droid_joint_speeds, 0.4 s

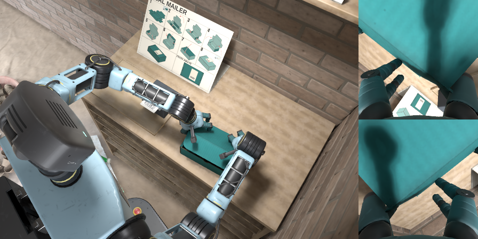R joints 27 1 -18 80 20 -88 -55, 560 -91 918, 23 26 -94, 24 92 31, 62, tips 18 -38 132, 19 40 131, -19 38 131, -19 -38 131. L joints 55 31 -80 99 41 -76 37, 498 75 918, 34 -4 -94, -79 53 -31, 61, tips 18 38 131, 19 -39 130, -19 -38 131, -19 38 131. Torso joints 814. Base. Camera 117 -311 1989, 28 38 -88, 79 -61 -1

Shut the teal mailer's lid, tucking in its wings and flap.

[0.00, 0.00, 0.00, 0.00, 0.00, 0.01, 0.00, 0.58, 0.000, 0.000, 0.000, 0.000, -0.004, -0.001, 0.000, 0.000, 0.000, 0.000, 0.000, 0.000, 0.00, 0.00, 0.00, 0.00, 0.00, 0.00, 0.00, 0.48, 0.002, 0.000, 0.003, 0.000, 0.003, 0.001, 0.000, 0.000, 0.000, 0.000, 0.000, 0.000, 0.000, 0.000, 0.000, 0.000]
